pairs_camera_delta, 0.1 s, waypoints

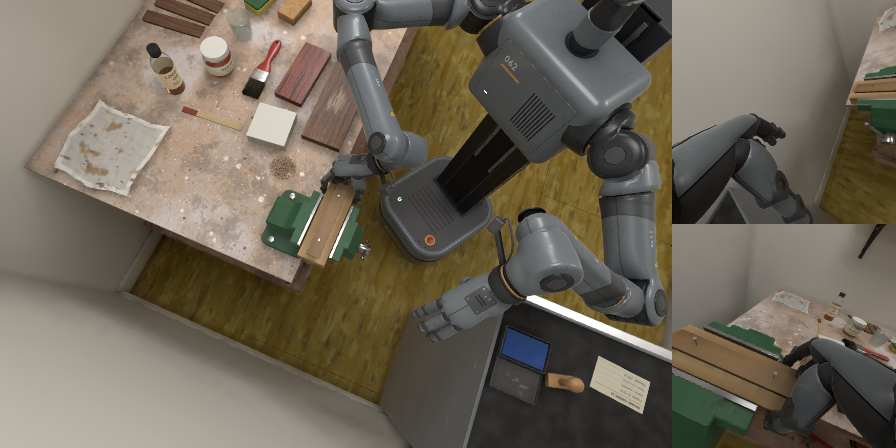R 13 -78 919, -16 55 82, -91 -41 9, 42, tips 16 8 124, 27 86 125, 6 45 64, -14 43 56. L 209 152 705, -4 28 96, 83 -52 18, 96, tips 17 13 122, 29 -106 123, 6 -107 125, -18 -107 121. Camera 1853, 4 -28 -96

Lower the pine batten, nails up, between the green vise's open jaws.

R: position x=-3 y=+10 z=+20 rotation rx=-0.3 ry=-0.2 rz=+0.0 grip=-15 thumb thumb_x=+8 thumb_y=+44 thumb_z=-11 index index_x=-4 index_y=-43 index_z=-12 middle middle_x=+0 middle_y=+0 middle_z=+0 ring ring_x=+0 ring_y=+0 ring_z=+0 | L: position x=+0 y=+0 z=+0
